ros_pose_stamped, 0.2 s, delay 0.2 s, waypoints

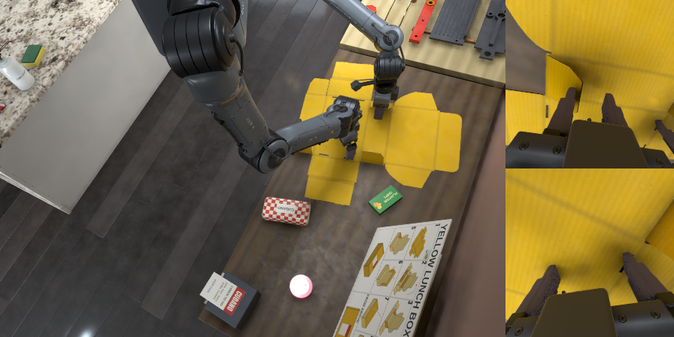R 316 -46 815, 0 0 -100, 37 -93 0, 94. L 441 54 856, -1 -4 -100, -23 -97 4, 40. Base. Camera 230 -734 2015, -17 45 -88, 98 3 -17
right_pose: {position: {x: 0.3156, y: -0.0465, z: 0.8148}, orientation: {x: 0.982, y: 0.186, z: -0.003, w: 0.001}}
right_gripper: {position: 0.0940}
left_pose: {position: {x: 0.4413, y: 0.0540, z: 0.8558}, orientation: {x: 0.993, y: -0.117, z: -0.004, w: 0.022}}
left_gripper: {position: 0.0404}
base: {forward: 0.0000, left: 0.0000, turn_left: 0.000}

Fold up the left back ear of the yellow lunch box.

right_pose: {position: {x: 0.3156, y: -0.0467, z: 0.8049}, orientation: {x: 0.983, y: 0.185, z: -0.001, w: -0.001}}
left_pose: {position: {x: 0.4413, y: 0.0507, z: 0.8247}, orientation: {x: 0.993, y: -0.116, z: -0.002, w: 0.025}}
left_gripper: {position: 0.0327}
base: {forward: 0.0000, left: 0.0003, turn_left: 0.001}
